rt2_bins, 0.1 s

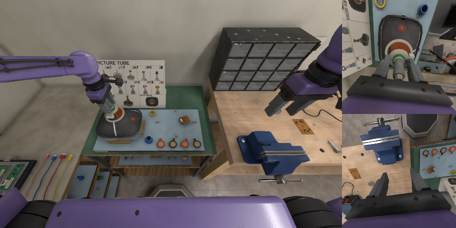R 351 -348 1098, 0 0 -100, -3 100 0, 60. L 489 279 963, 0 0 -100, -100 5 0, 48. Base. Camera 123 -1 1402, 58 -1 -81, -1 -100 0

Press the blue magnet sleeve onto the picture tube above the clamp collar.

0 128 128 128 128 128 128 93 127 127 144 128 128 128 125 128 128 128
